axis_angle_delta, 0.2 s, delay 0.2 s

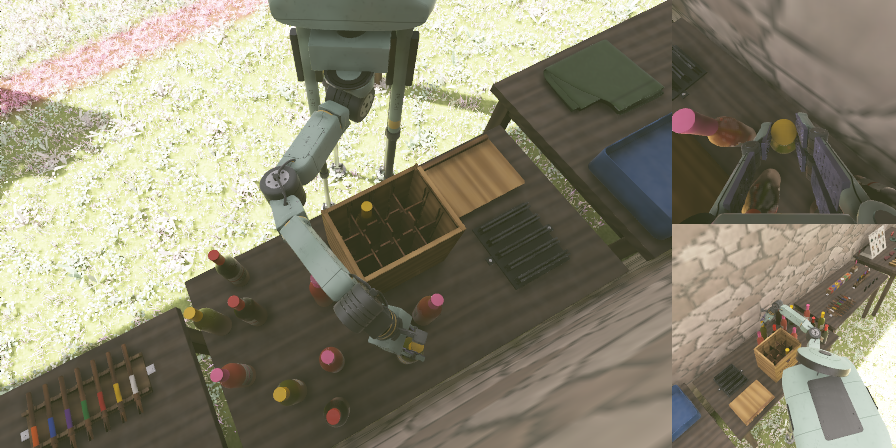R 875 214 971, 14 54 -83, 96 -26 0, 29. Base. Camera 960 98 1860, -38 -10 -92, -12 99 -6

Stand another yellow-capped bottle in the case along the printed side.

position: 0.0 0.0 5.5; gripper: 0.2
base: 0.0 0.0 0.0
